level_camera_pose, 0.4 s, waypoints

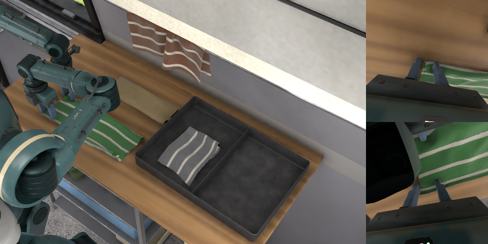R -448 1276 1082, 6 100 -1, 79 -5 -61, 41. L -392 1277 1165, 0 100 -6, 80 -4 -60, 31. Base. Camera 1290, 0 78 63, 100 0 0
R388819520506600499579495439041 L402819541500600494580496440031 B500500500

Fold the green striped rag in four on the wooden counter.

R388820520 L402820541
